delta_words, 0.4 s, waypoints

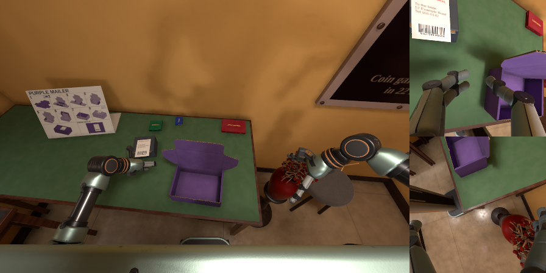R 317 564 235, -42 91 1, 38 17 91, 126, tips 0 -100 127, 12 100 130, -12 99 131. L -262 672 340, 34 84 42, 93 -37 -1, 29, tips 0 23 145, 12 -23 146, -12 -22 146. Base. Head 0 53. Camera 817, 0 80 61, 100 0 0

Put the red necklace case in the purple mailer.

R left 4 down 1 away 7 tipaway 0t500500500i500500500m500501499 L left 2 down 3 away 5 tipaway 0 close 1t500499500i500500500m500500500 B585552617
